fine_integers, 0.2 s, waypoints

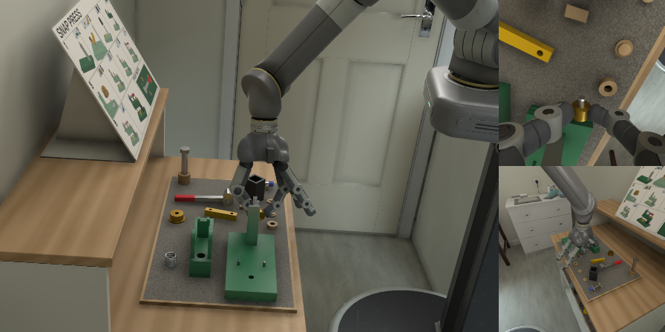R 510 284 830, -7 20 -98, -92 -38 -1, 14, tips 0 -21 175, 30 102 173, 0 17 177, -30 107 171. Camera 389 1464 1546, 11 -88 -46, -98 -17 7
50999,28412,82982,-24977,16696,2555,1436,0,-2083,17521,3034,10189,17328,0,1683,17747,-3034,10735,17069

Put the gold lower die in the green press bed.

52795,25313,84440,-26322,14748,2711,0,0,-1257,17194,3034,9738,17503,0,350,17256,-3034,10714,17082
